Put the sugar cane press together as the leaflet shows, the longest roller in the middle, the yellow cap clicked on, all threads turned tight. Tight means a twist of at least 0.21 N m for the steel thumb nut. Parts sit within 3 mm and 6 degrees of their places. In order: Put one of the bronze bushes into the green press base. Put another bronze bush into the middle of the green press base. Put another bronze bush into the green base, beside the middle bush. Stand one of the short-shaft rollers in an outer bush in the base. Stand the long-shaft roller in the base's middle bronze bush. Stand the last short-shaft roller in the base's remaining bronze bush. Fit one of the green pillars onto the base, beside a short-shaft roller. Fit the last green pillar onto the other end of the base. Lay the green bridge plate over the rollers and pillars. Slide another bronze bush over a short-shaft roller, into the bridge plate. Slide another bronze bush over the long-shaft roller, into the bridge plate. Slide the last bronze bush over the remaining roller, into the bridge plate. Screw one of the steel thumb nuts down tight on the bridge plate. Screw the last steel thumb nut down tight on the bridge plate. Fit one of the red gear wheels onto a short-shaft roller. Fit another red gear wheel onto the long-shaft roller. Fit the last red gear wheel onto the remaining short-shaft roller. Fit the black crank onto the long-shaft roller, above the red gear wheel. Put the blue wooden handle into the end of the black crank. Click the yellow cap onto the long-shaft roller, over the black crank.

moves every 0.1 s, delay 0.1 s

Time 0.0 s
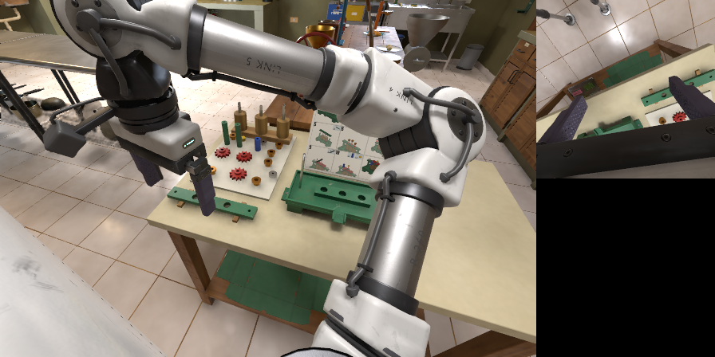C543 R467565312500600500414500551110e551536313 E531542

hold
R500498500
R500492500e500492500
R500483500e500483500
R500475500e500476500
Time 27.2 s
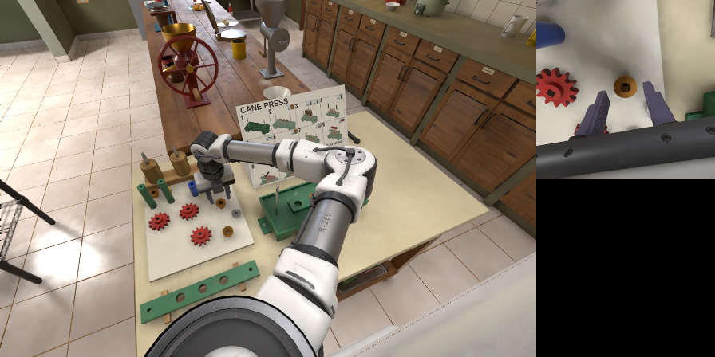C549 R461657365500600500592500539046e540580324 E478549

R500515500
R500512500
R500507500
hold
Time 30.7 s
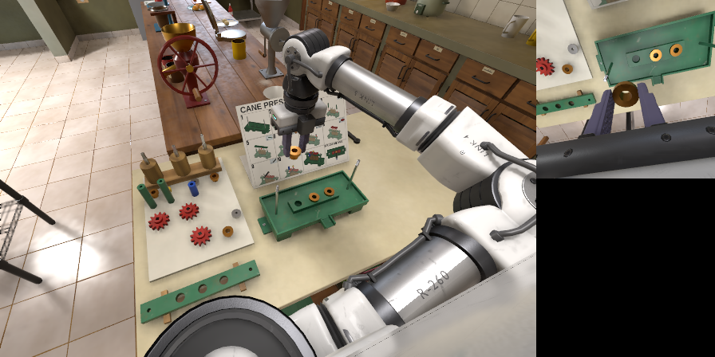C549 R520599357500600500592500538032e573553285 E478549

R510554500
R504555500
R501556500
R500555500
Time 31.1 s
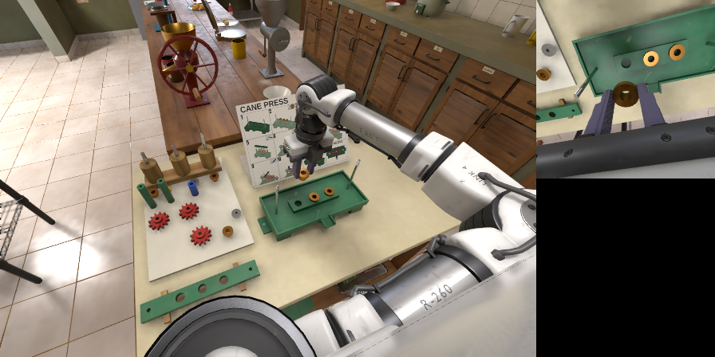C549 R526620357500600500592500539032e576562282 E478549

R500553501
R500545501
R500535500
R500521500
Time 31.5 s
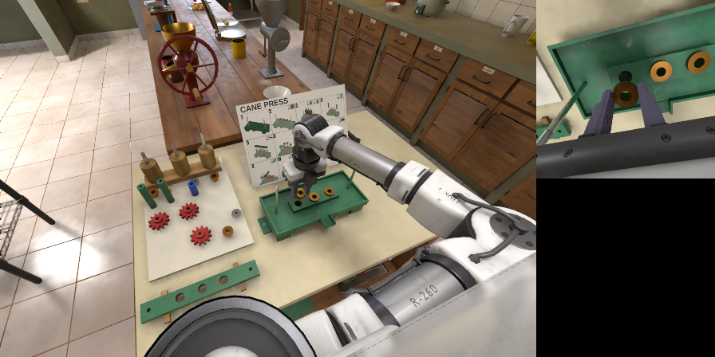C549 R526641357500600500592500539032e577572283 E478549

R500510500500501500500
hold
hold
hold
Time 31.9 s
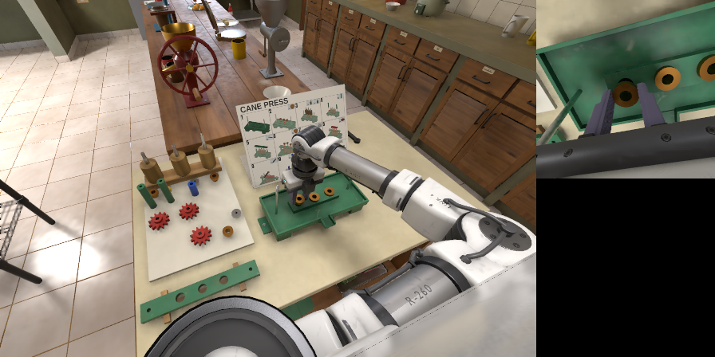C549 R526647357500600500593500538032e577575283 E478549

R500500500
R500502501
R500504501
R500505501
R500505500
R500506500
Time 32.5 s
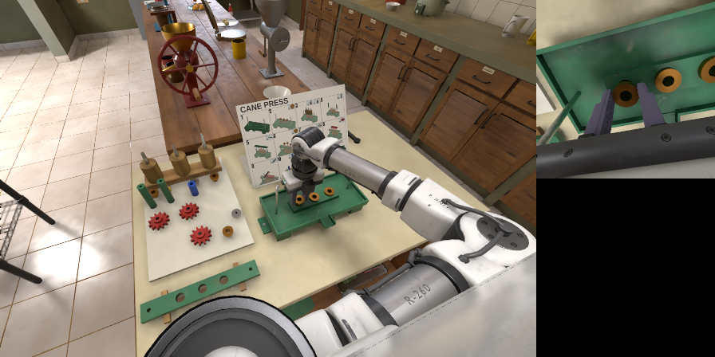C549 R526648357500600500593500538032e576576284 E478549

R500506500
R500506500
R500506500
hold
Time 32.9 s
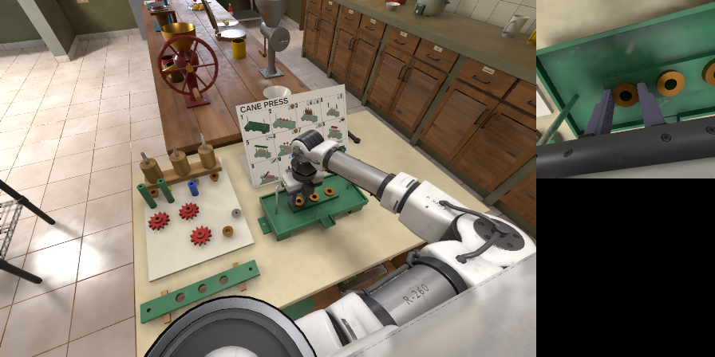C549 R526651357500600500593500538032e576577284 E478549

hold
hold
R500500500500500500512
hold
hold
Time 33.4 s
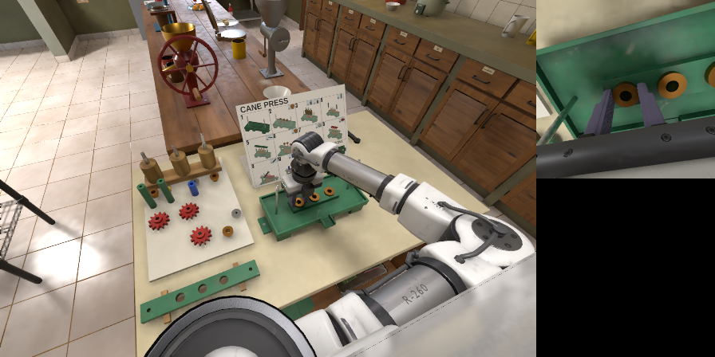C549 R526652357500600500593500538032e576577284 E478549

hold
R500495500
R500484500e500495500
R500469500e502488498
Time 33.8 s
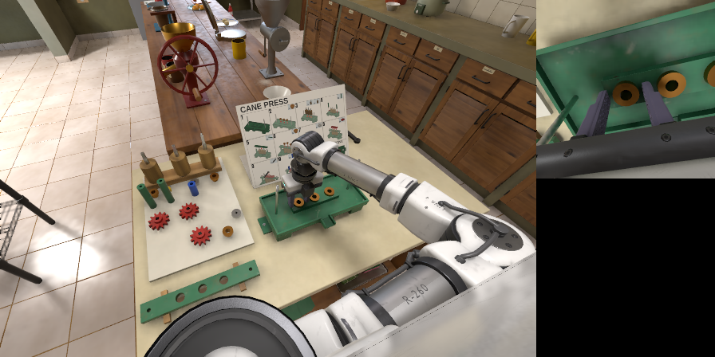C549 R526650357500600500592500538044e576577284 E478549

R499457500
R499448500
R499445499
R500444499
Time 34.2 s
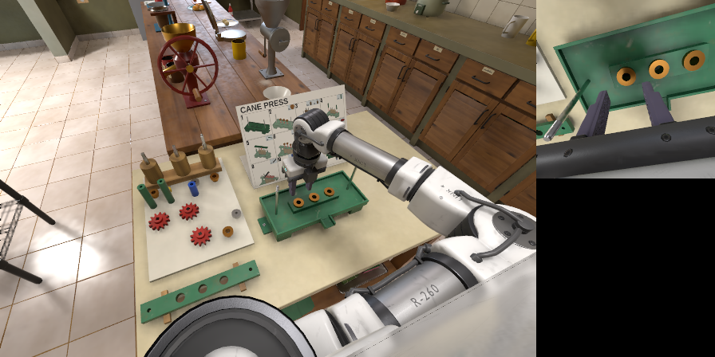C549 R525633357500600500593500538044e577570283 E478549

R499444500
R496445503
R491446508
R484452516
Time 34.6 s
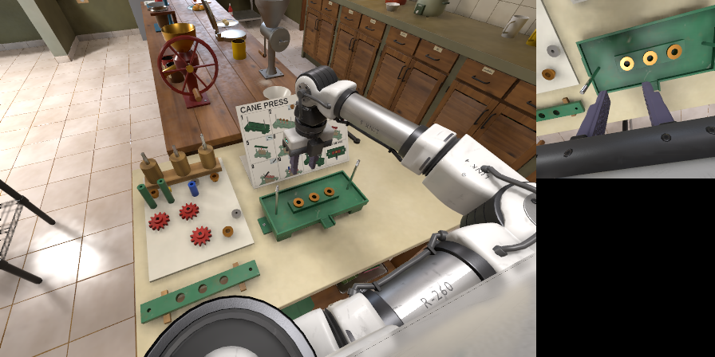C549 R525610358500600500593500538044e575558283 E478549

R475462526
R467475533
R462488538
R460498539
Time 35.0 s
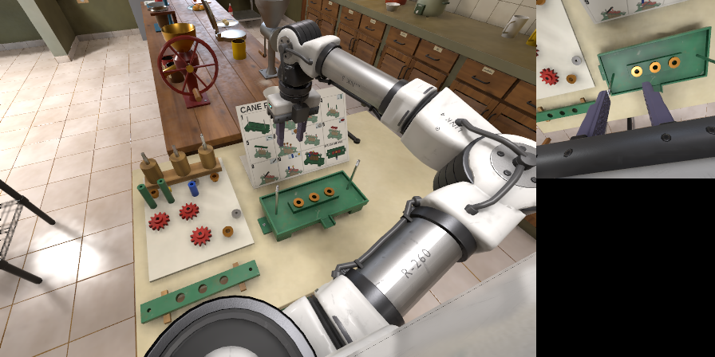C549 R514596369500600500593500538044e567550294 E478549

R458503537
R456507533501500500500
R453510529
R451513525
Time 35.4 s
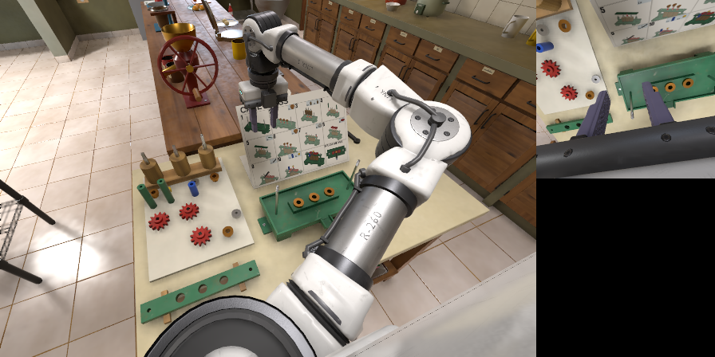C549 R497597383500600499593500538044e552549311 E478549

R449514521
R448516516
R448517512
R447518510
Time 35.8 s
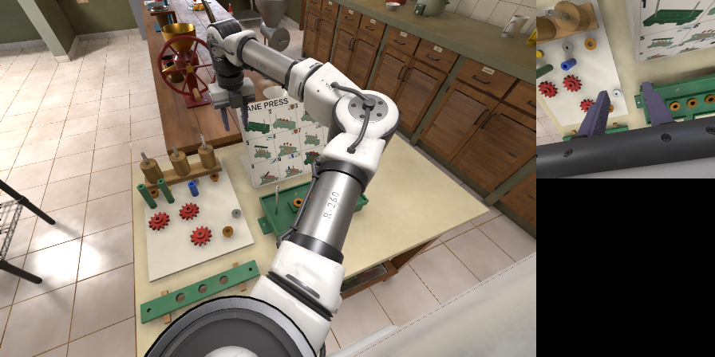C549 R476603391501600500593500538044e536552323 E478549

R447518509
R447518508
R448518508
R447518508500501501500
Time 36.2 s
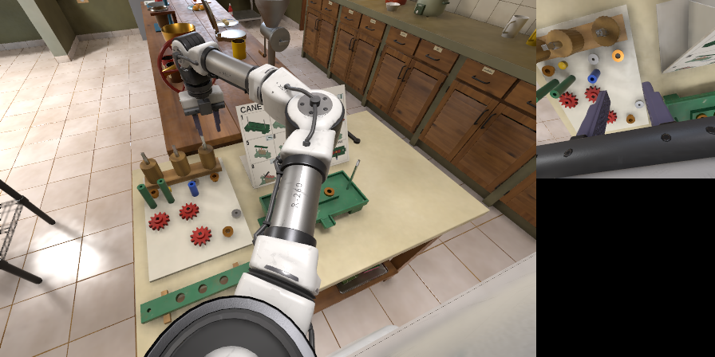C549 R454611395501600500593499538044e520556331 E478549

R447518508
R448519508
R450518508
R456517507
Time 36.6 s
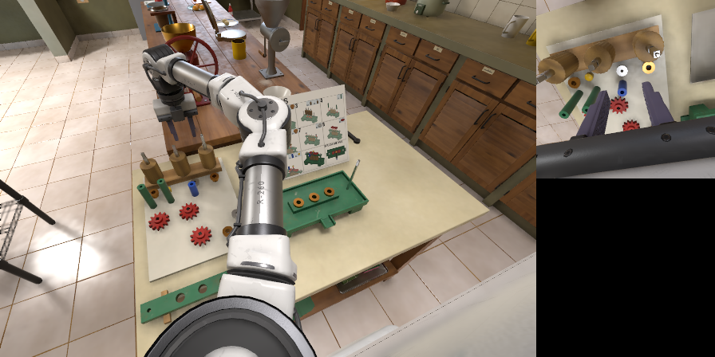C549 R433618398500600499593500537044e500561335 E478549

R467516505
R480512504
R492506502
hold
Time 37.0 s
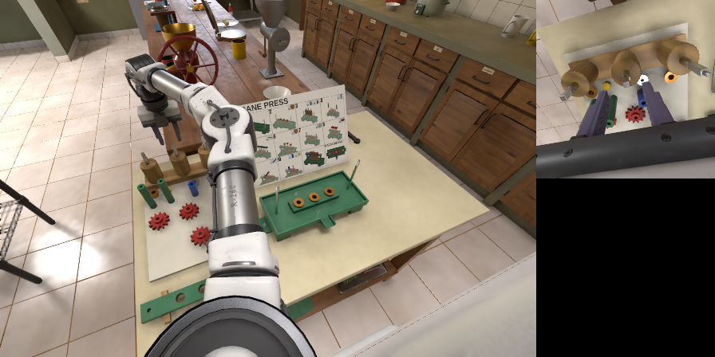C549 R421624400500600500593500537044e484565335 E478549

R500499500
hold
R500505500500500500482
R502514501500499500500
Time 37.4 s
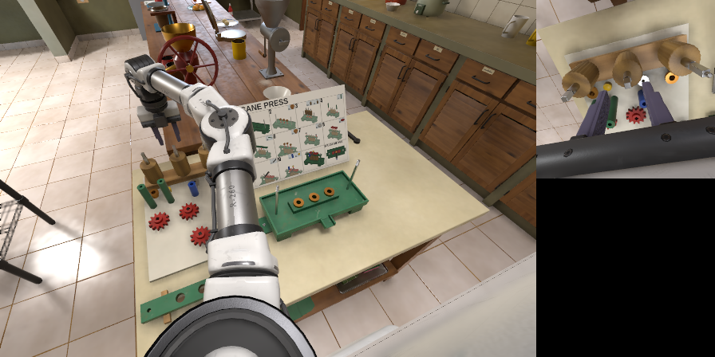C549 R421624400500600500593500537044e483565335 E478549

R503521502
R502521502
R500516501
hold
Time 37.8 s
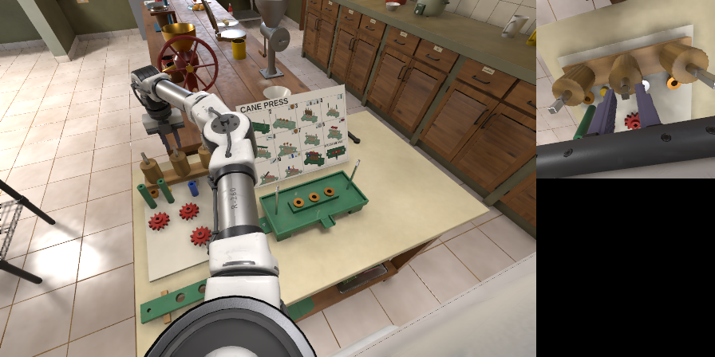C549 R422632401500600500593500538026e484569336 E478549

hold
hold
R500500500500500501474
hold
hold
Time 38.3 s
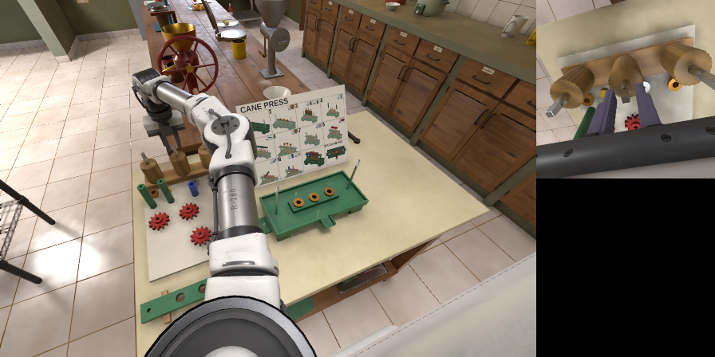C549 R421633401500600500593500538026e484570336 E478549

hold
hold
hold
R500495500
R500484500
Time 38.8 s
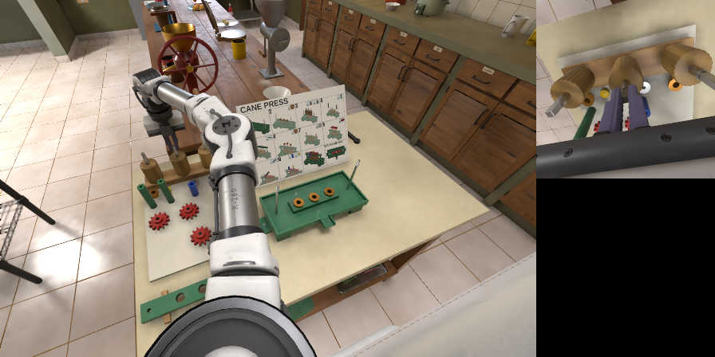C549 R421633401500600500593500538009e484570336 E478549

R506473496500499500500
R520468487500498500500
R534471478500498500500e553484500
R542477472500498500500
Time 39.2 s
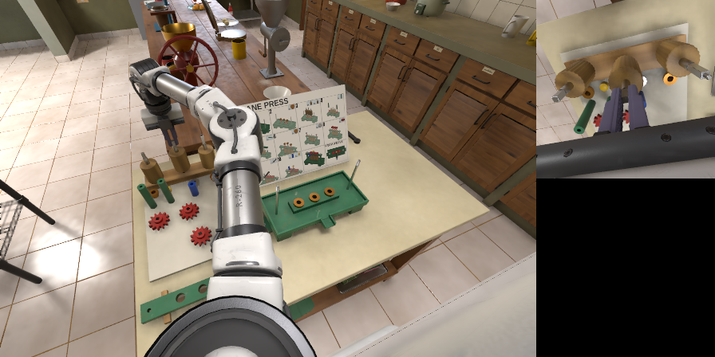C549 R425625399500600500592500539009e489565336 E478549

R545483469499497499500
R547486468499497499500
R547488469500497500500
R549488471500497500500
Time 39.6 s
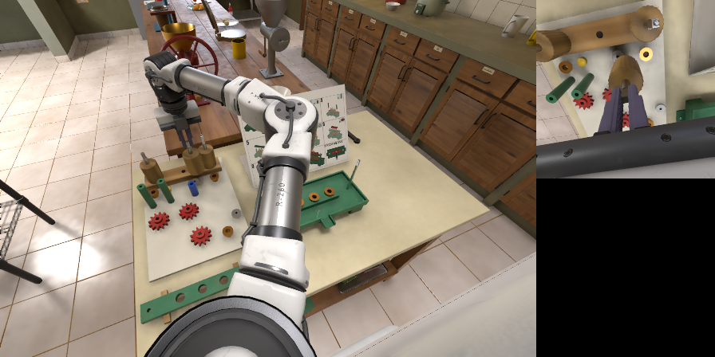C549 R442617387500600500590500543009e514560333 E478549

R551489474500496500500
R552491477499497500500
R554493481499497500500
R555495486500497499500
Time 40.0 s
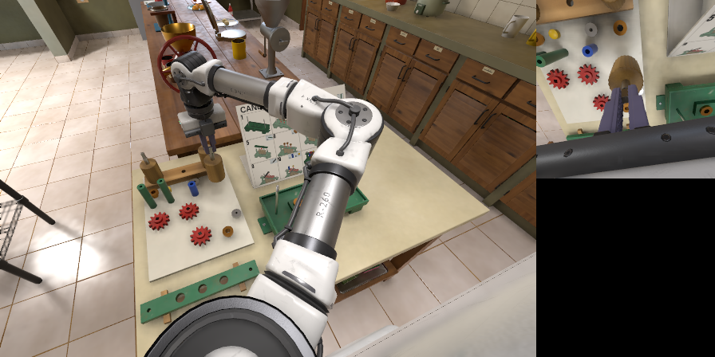C549 R462613376500600500588500547009e536556324 E478549

R556496490500497500500
R557498494500497500500
R558499496500497500500
R557500497500497500500
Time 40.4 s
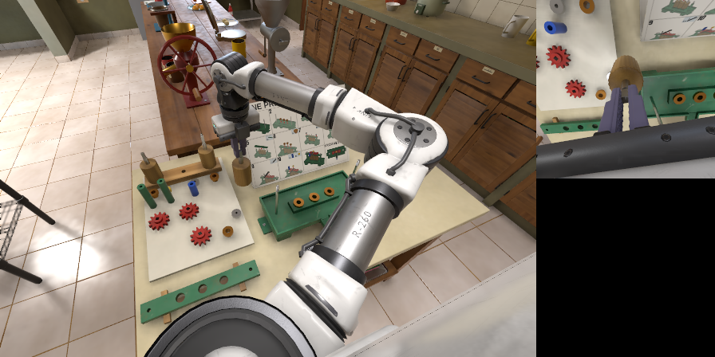C549 R485612372500600500586500550009e553556312 E478549

R556499497500497500500
R557499498500497500500
R557499498500497499500
R557500498500497499500
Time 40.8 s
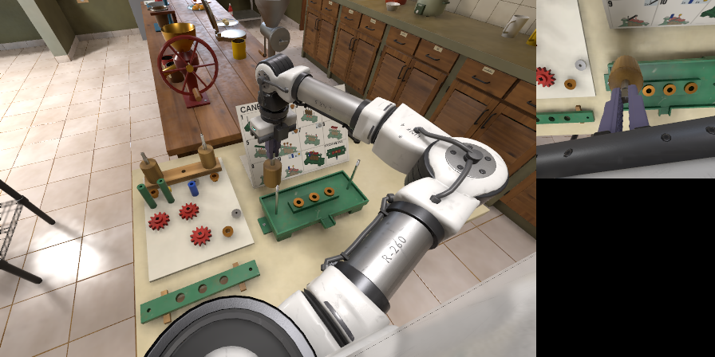C549 R508612370499600500584500554009e565557300 E478549

R556500497500497500500
R556500497500497500500
R556500498500497500500
R554501498500497500500
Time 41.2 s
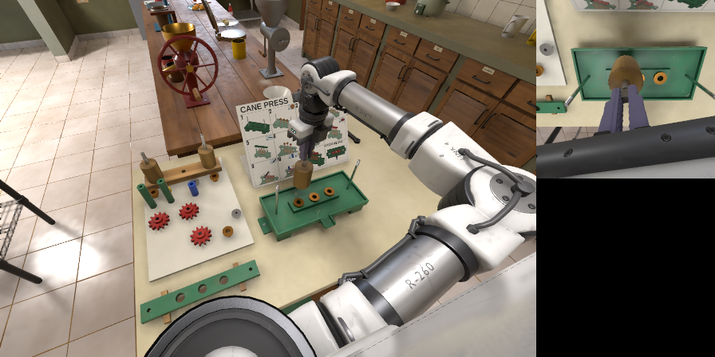C549 R531613369500600500582500558009e572559289 E478549

R547503498500497500500
R534506498
R519507499
R507504500
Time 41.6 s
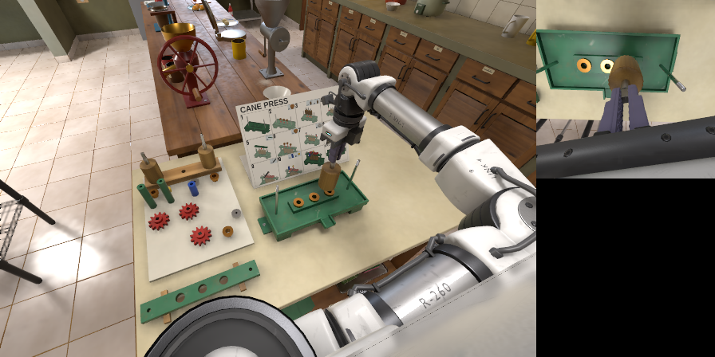C549 R550615368500600500579500561009e576561282 E478549

hold
hold
hold
R501499499
R501502499
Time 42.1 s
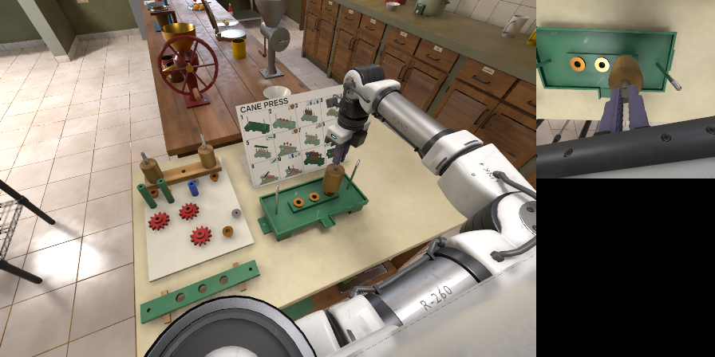C549 R552616368500600500579500561009e576562282 E478549

R502504499
R501505500
R501504500
R500504500
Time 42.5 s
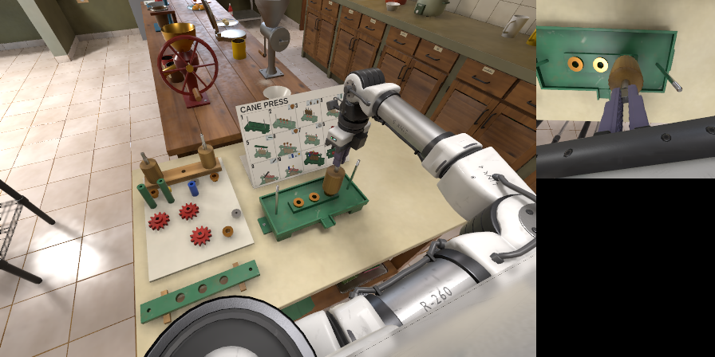C549 R553618368500600500579500561009e577562281 E478549

R500504499
R500505499
R500505500
R500505500
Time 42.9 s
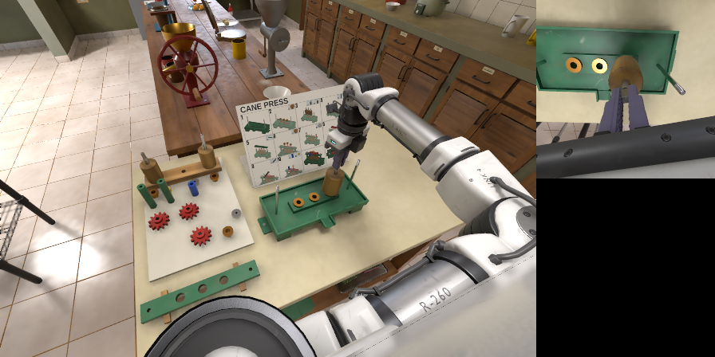C549 R553621368500600500579500561009e577564281 E478549

R500504500
R500504499
R500503500
hold
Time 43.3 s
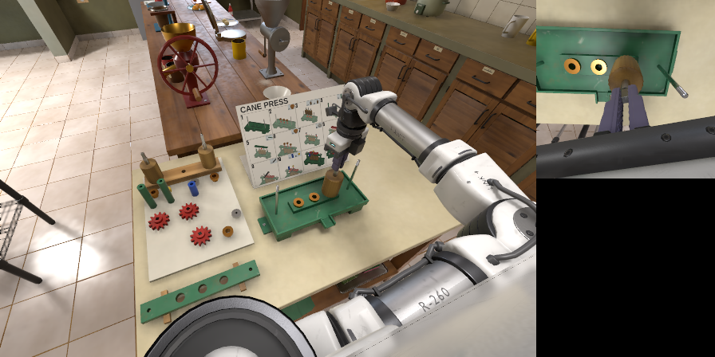C549 R553622368500600500579500561009e577565281 E478549

R500499500
hold
hold
hold
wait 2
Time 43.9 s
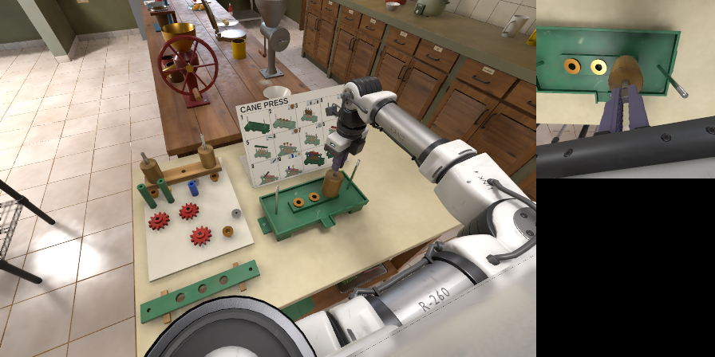C549 R553622368500600500579500561009e577565281 E478549

R500500500500500500517
hold
hold
hold
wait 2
